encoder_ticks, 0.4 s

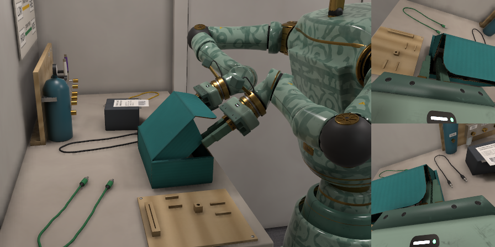R joints 105 26 -109 131 57 -124 156, 547 -81 120, 92 -1 -39, -3 -100 -5, 2. L joints 88 43 -85 139 63 -121 131, 524 143 114, 81 0 -58, 1 -100 0, 15. Torso joints 193. Base. Camera 786 1007 483, -22 -91 -34, -97 23 2
3241,2342,808,3538,2695,633,3826,2,3046,2532,1081,3633,2761,672,3536,15,193,0,0,2048

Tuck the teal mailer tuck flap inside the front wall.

3239,2344,807,3539,2689,636,3827,0,3153,2632,1176,3584,3139,766,3106,17,193,0,0,2048
